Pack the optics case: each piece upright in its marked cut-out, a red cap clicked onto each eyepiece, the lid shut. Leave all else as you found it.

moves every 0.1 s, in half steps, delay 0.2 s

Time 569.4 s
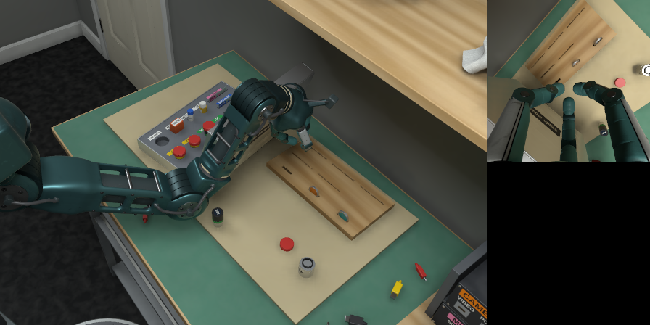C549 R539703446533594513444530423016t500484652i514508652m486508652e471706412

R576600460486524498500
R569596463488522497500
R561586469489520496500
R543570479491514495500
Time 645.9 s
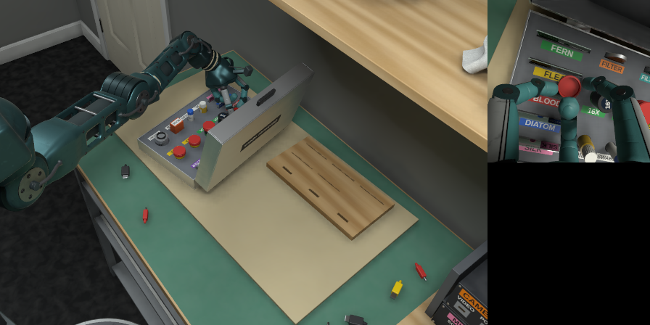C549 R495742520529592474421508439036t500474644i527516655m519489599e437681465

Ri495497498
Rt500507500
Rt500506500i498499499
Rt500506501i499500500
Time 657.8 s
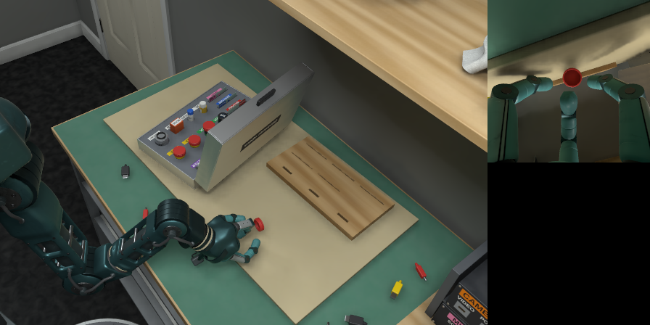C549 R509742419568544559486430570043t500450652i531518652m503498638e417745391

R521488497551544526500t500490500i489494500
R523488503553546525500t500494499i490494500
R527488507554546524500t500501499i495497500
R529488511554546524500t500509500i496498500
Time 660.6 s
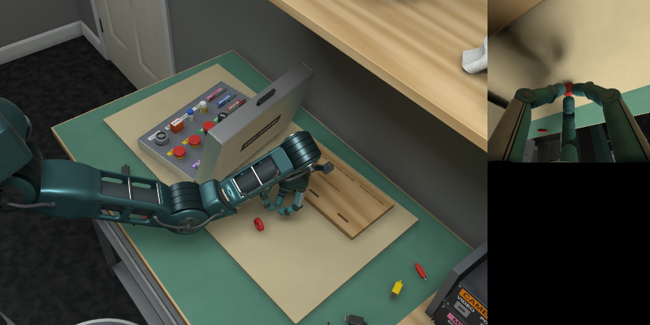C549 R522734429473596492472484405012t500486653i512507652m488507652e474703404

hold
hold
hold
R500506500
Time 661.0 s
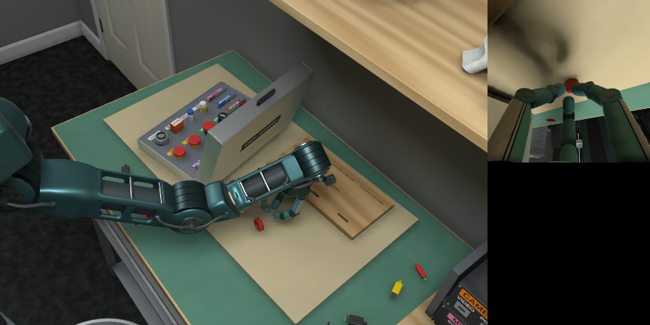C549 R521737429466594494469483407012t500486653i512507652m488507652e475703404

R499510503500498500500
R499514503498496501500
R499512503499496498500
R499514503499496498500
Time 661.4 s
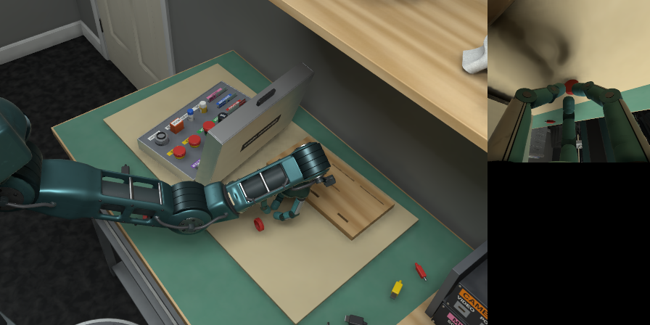C549 R521738429466594494470483406012t500486653i512507652m488507652e474703404

R498514501
R500516500
R499516498
R497516499
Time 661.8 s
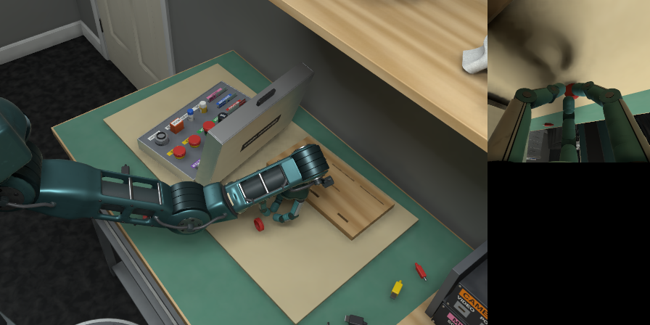C549 R521741430467594493471483406012t500486653i512507652m488507652e474705404

R498514501
R500514500
R500516500
R499516498
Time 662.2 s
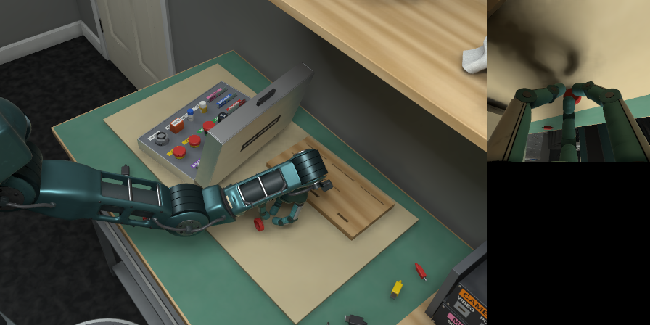C549 R521744430467594493471483406012t500486653i512507652m488507652e473706404

R498514501
R498508501
R500504500
hold
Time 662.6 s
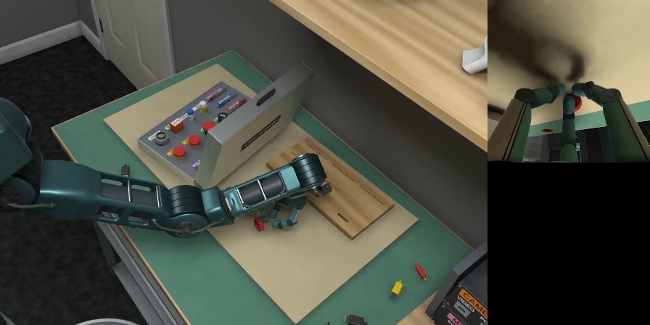C549 R521747430467594493471483406012t500486653i512507652m488507652e472707404

hold
hold
R495496498
R489492494
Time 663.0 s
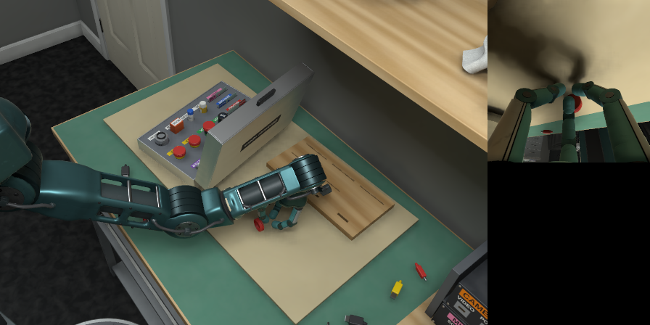C549 R521748429467594493471483406012t500486653i512507652m488507652e472707404

R485492491
R485492491
R485492491
R486492493
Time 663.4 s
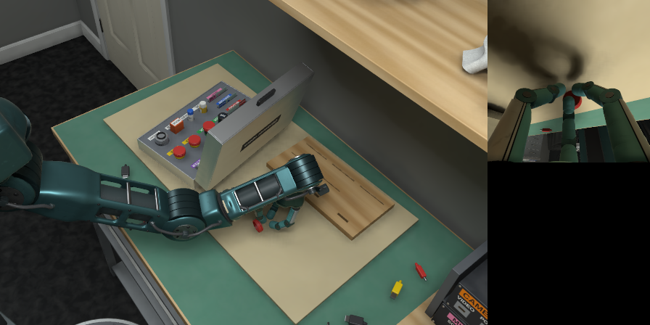C549 R518746428467594493471483406012t500486653i512507652m488507652e471709403

R486494493
R488494492
R491496495
R497498497
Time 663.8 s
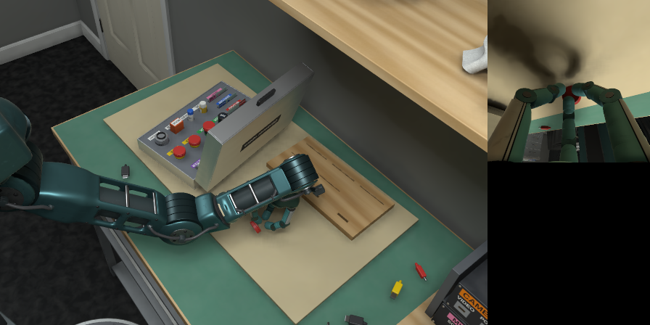C549 R515745426467594493471483406012t500486653i512507652m488507652e469712402

hold
hold
hold
R500486500t500495500i505503501m495503501
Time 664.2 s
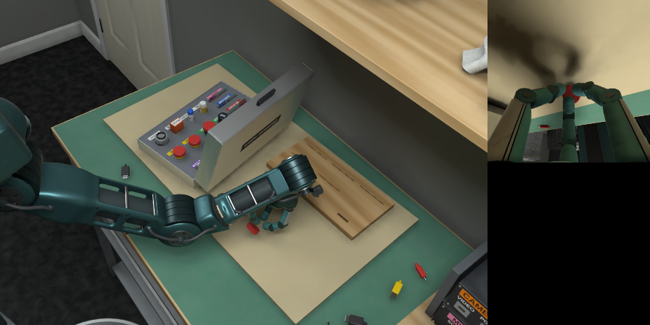C549 R515744426467594493471483406012t500486653i512507652m488507652e469712402

R500474500t500489500i509505501m491505501
R500478500t500485500i513508500m487508500
R500492500t500488500i511506500m489506500
hold
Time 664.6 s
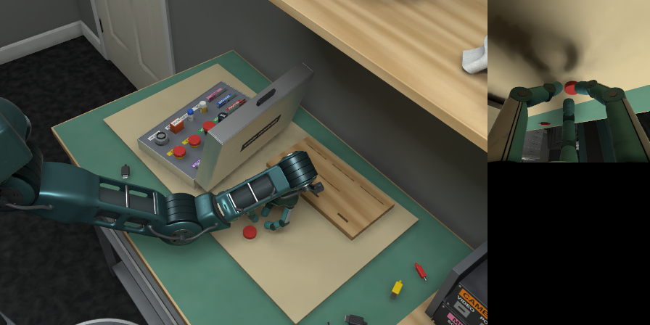C549 R515741426467594493471483406031t500475653i520512653m480512653e470711402

hold
R495500498499506494500
R487500495501512487500
R478502490501518478500
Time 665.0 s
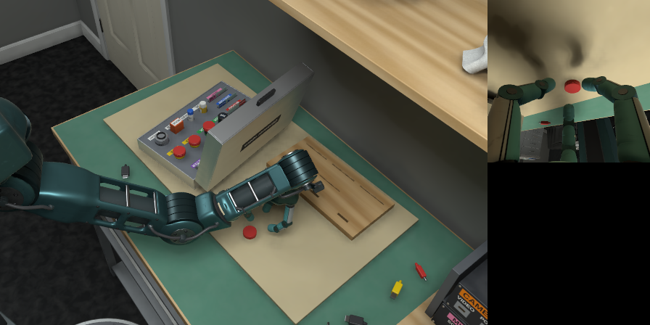C549 R515741426468595493470483406046t500469653i527516653m473516653e469712402

R473504488502522471500
R470504487502528466500
R470506487502530466500
R476514491501524473500
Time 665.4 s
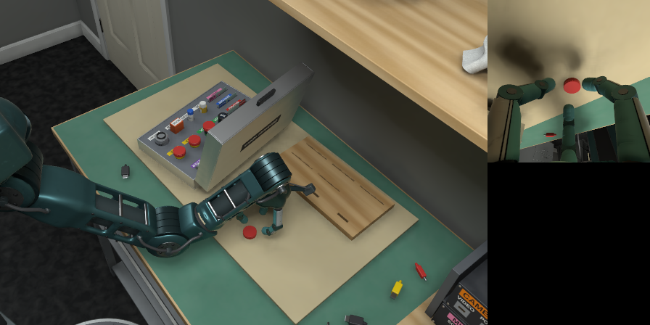C549 R511742424486599498453492412046t500469653i527516653m473516653e459724400

R484520494500516485500
R494516496499508494500
hold
hold
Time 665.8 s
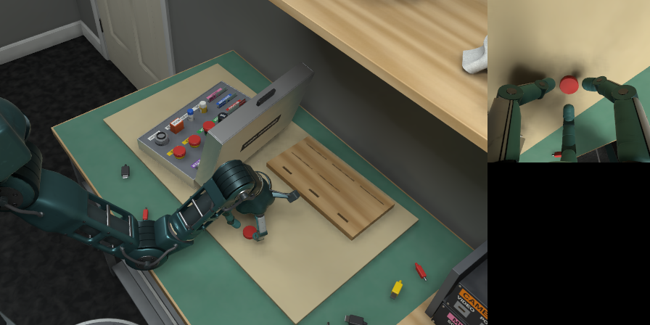C549 R507745422500600500442500419046t500469653i527516653m473516653e449731399

hold
R498504501
R500510500502498499500
R500518500
R500522500500500500500
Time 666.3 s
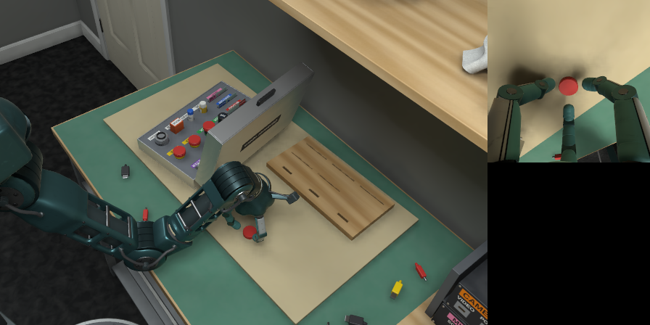C549 R507745422500600500442500419046t500469653i527516653m473516653e449732399

R500522500
R501516502
hold
R500502500
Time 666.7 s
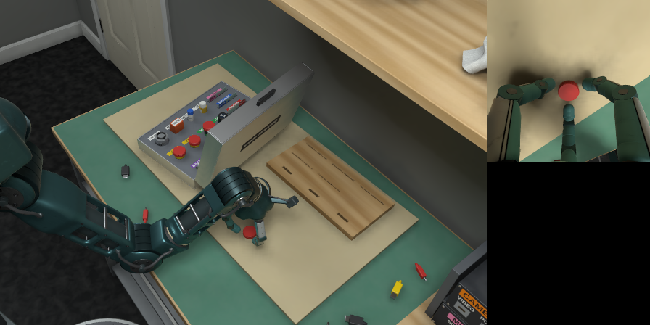C549 R507749422500600500442500419046t500469653i527516653m473516653e447733398

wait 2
R500500500t500506500i495497500m505497500
R500498500
Rt500506500i495497500
Rt500506500i495497500m505497500
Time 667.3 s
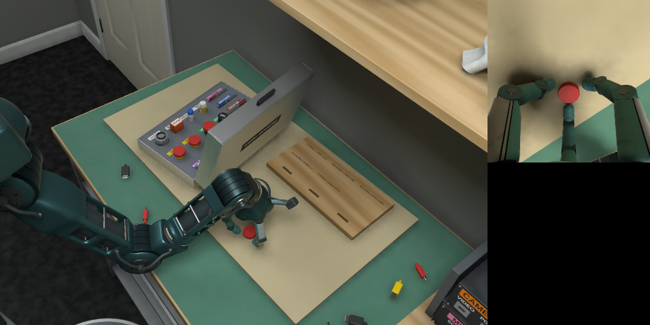C549 R507750422500600500442500419041t500472653i525515653m474515653e447733398

Rt500506500i495497500m505497500
Rt500506500i495497500m505497500
Rt500503498i496498498m504498498
Rt500507496i491495495m509495495
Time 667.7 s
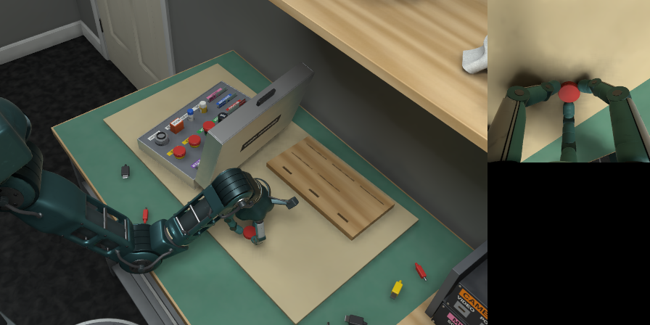C549 R507749422500600500442500419030t500478653i521512653m479512653e447733398

R500494500t500511494i486492492m514492492
R500488500i486492493m514492493
R500482500
R500482500
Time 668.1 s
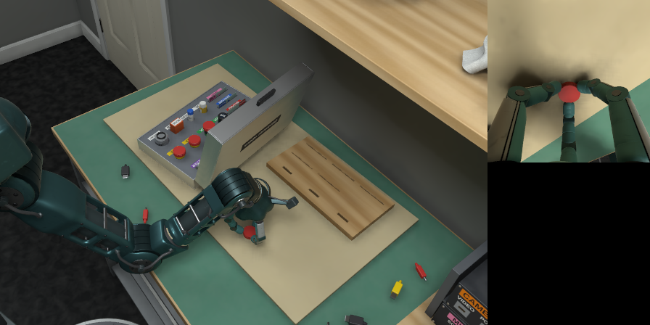C549 R507749422500600500442500419028t500479652i520511652m480512652e447733398

R500480500
R500482500t500510496
R500488500
hold
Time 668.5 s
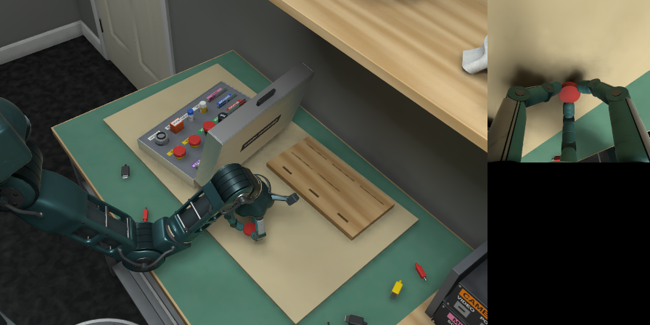C549 R507745422500600500442500419028t500479652i520511652m480512652e449731399

hold
hold
R502478505504498498500
R505452511508494494500
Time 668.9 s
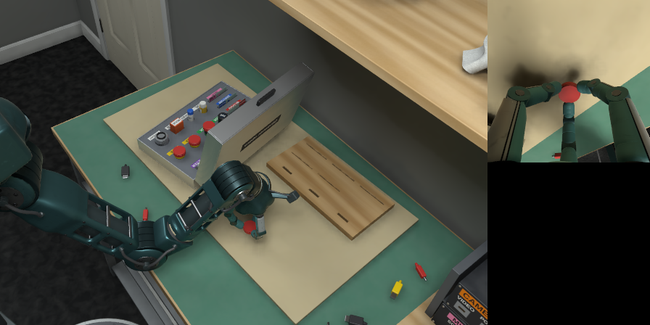C549 R507744422500600500442500419028t500479652i520511652m480512652e450731399

R510426522516490491500
R514410531521488488500
R518394540524486485500
R517384547523484483500
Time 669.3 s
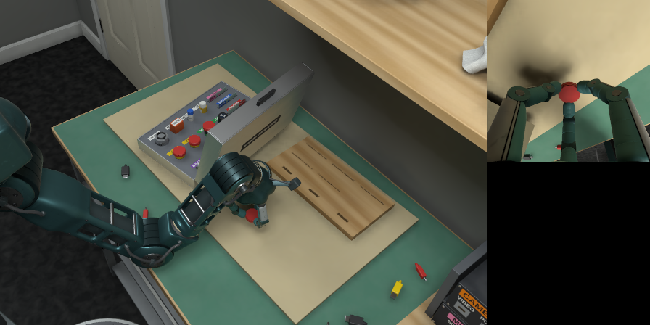C549 R509731427506599510447511416028t500479652i520511652m480512652e456726399

R513382553521482484500
R509380555519482485500
R502384558515482485500
R495386563512484484500
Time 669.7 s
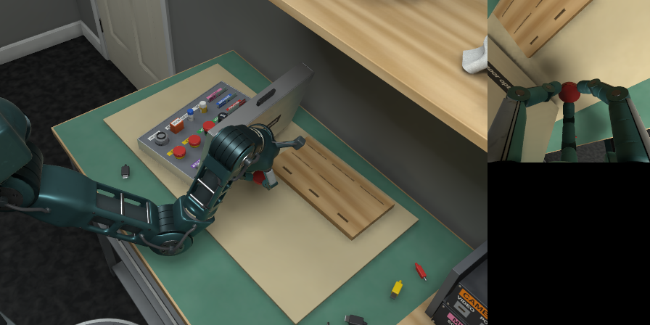C549 R513706438515595526460530413028t500479652i520511652m480512652e467715402

R484396577511484484500
R474408588510486487500
R460436601506488489500
R448464609502492490500
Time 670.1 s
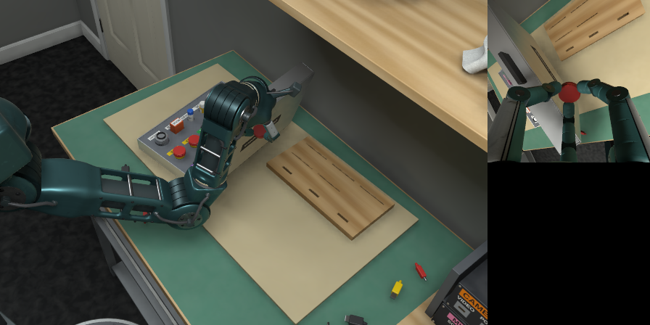C549 R510685453521591535474540412028t500479652i520511652m480512652e473702411

R443502613496494495500
R444534610492498501500
R453566602487500506500
R463584593484502509500
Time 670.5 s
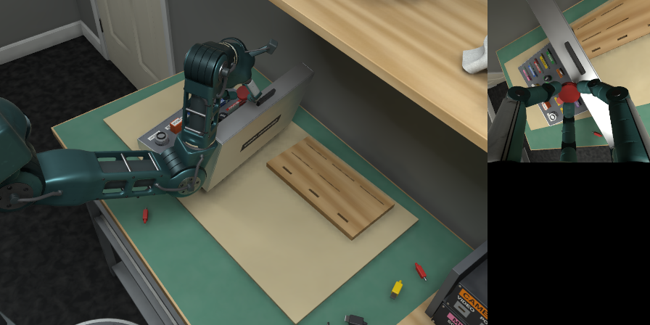C549 R499683475523591534479539410028t500479652i520511652m480512652e466701430

R471596587482502513500
R476600583479502516500
R480606579477502517500
R485608575477502517500i485493493m515493493
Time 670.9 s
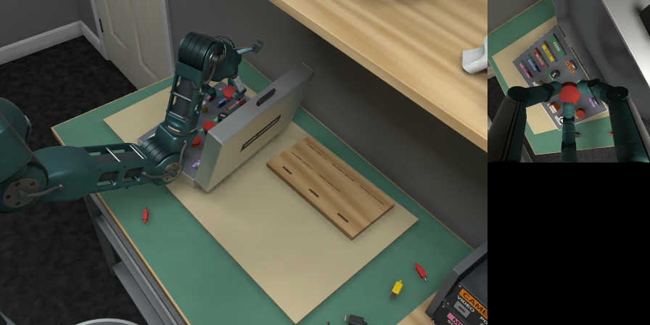C549 R492702493515597521475524406028t500479652i520511652m480512652e454706440

R488602567479504516500
R490592557481504515500
R493576538485504511500
R498556521492502506500i485493493m515493493
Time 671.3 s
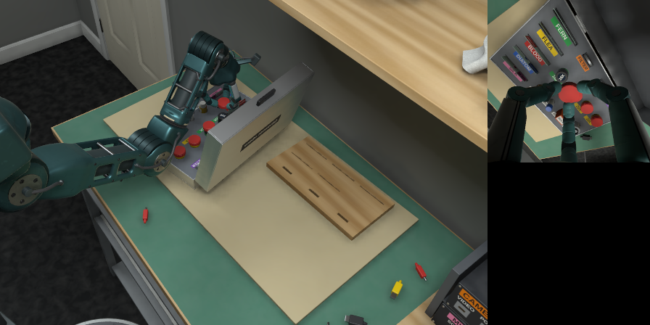C549 R489723507503600504471505404028t500479652i520511652m480512652e448705446

R500530509496502502500i485493493m515493493
Ri485493493m515493493
Ri485493493m515493493
Ri485493493m515493493
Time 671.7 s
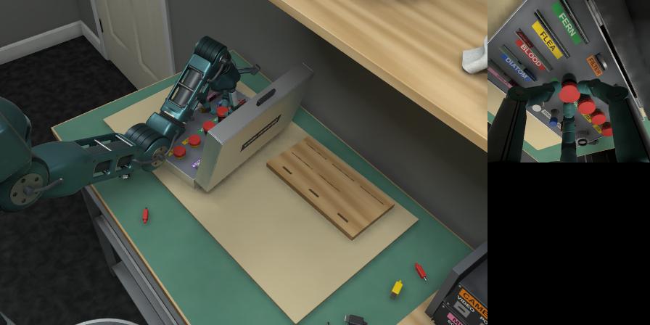C549 R488731510501600499470500405028t500479652i520511652m480512652e447705447

R502502499i485493493m515493493
R502506499i485493493m515493493
R502512499i485493493m515493493
R502512499i485493493m515493493
R500512500i485493493m515493493
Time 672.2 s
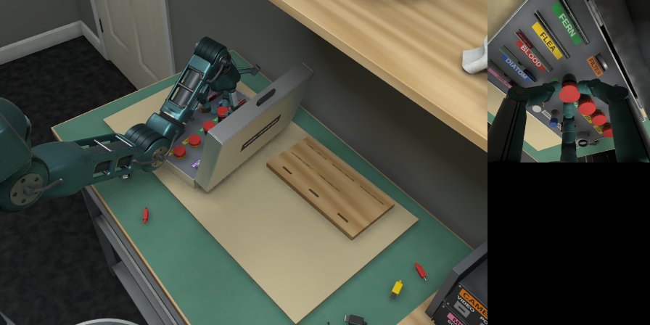C549 R489732510501600500470500405028t500479652i520511652m480512652e447705447

R500510500i485493493m515493493
R500510500i485493493m515493493
R500506500i485493493m515493493
Ri485493493m515493493
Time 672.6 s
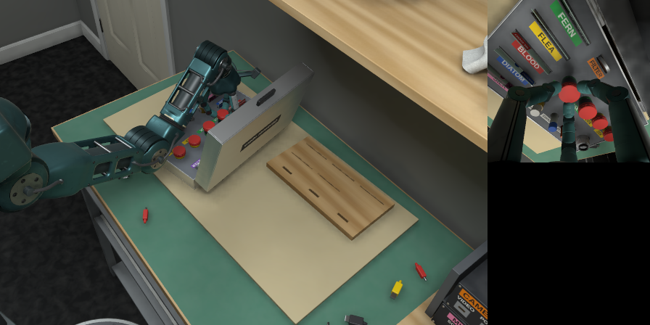C549 R489734510501600500470500405028t500479652i520511652m480512652e447706447

Ri485493493m515493493
Rt500509496i485493493m515493493
Rt500512495i482492491m518491491
R500502500t500519491i474487484m526486484
R500504500t500522489i471485481m529485481
R500510500i471485481m529485481
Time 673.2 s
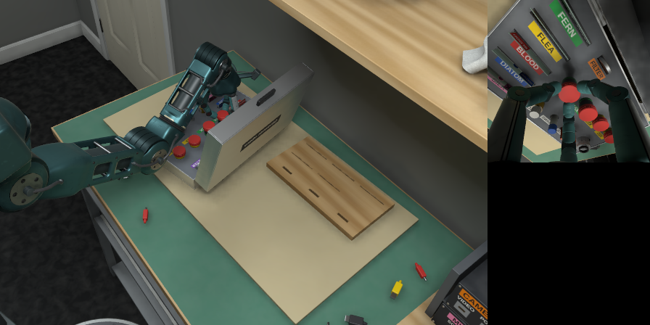C549 R489735510501600500470500405027t500479652i519511652m480511652e446706446

R500516500i471485482m529485482
R500522500i471485482m529485482
R500528500i471485482m529485482
R500536500i471485482m529485482
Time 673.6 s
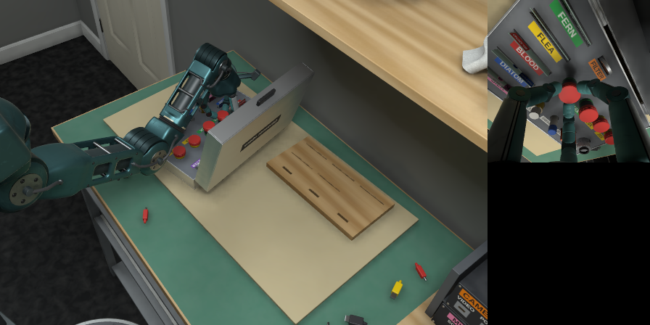C549 R489735510501600501470501405026t500480652i519511652m481511651e446707446

R500540500
R500540500
hold
hold
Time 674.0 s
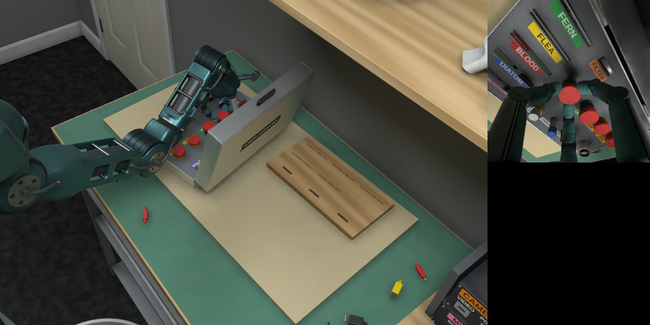C549 R489736510502600502470502405026t500480652i519511651m481511651e446707446

R500516500t500511495i485491493m515492493
R500498500497500503500t500499500i500500501m500500501
R501494502i501500500m499500500
R500492500t500499500i501500500m499501500
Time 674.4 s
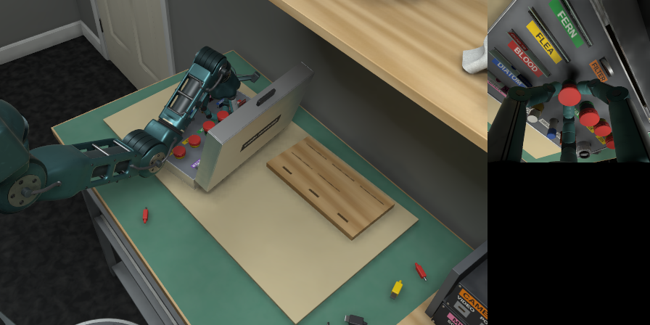C549 R489737510501600501470501405027t500479652i519511651m481511651e446707446

R499492498t500498499i501500499m499500499
R499492498t500498500i501501500m499501500
R500490500t500497500i502501500m498501500
R501486502t500498500i502501500
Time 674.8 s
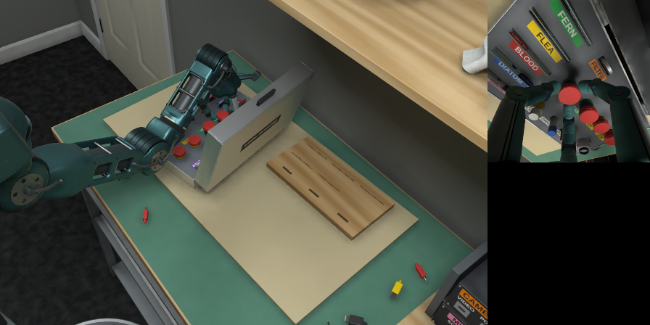C549 R489735510500600500470500405032t500477652i521512652m478513651e447707446

R501480502t500498500m499500500
R500480500t500498500m499500500
Rt500498501
Rt500498501i501501501m499501501
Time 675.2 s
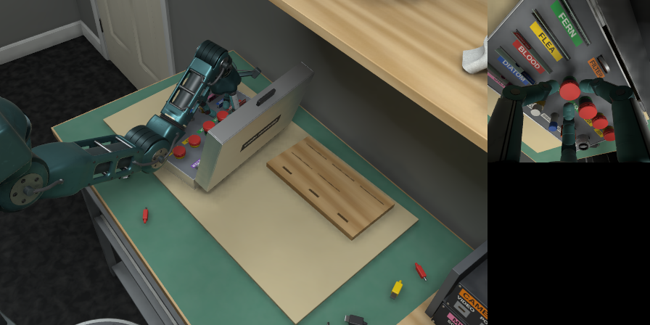C549 R489732510500600500470500405036t500474652i523513652m477513652e447705447

R500500500
Rt500499500
R500498500499498498500t500497500i502501500m498501500
R504488498495492489500t500492500i507504500m493504500
R509476496488482479500t500487500i512507500m488507500
